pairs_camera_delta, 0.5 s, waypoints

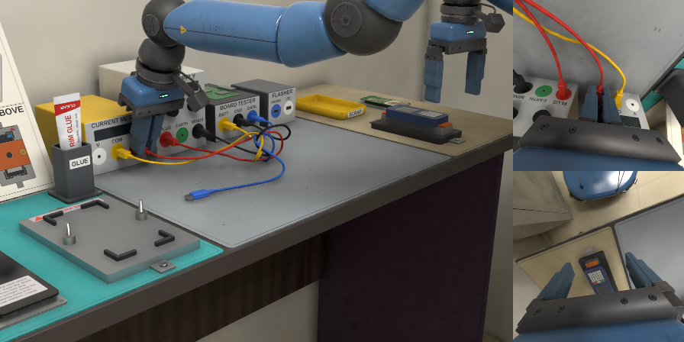R 351 -142 1298, 0 94 33, -83 19 -53, 94. L -187 -45 1202, -25 80 55, -72 23 -66, 11. Base. Camera 400, 0 -94 -33

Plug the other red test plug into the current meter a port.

R: position x=+1 y=+0 z=+0 rotation rx=+0.0 ry=+0.0 rz=+0.1 | L: position x=+3 y=+0 z=-1 grip=+13 | base forward=-1 left=+0 turn_left=+0.1
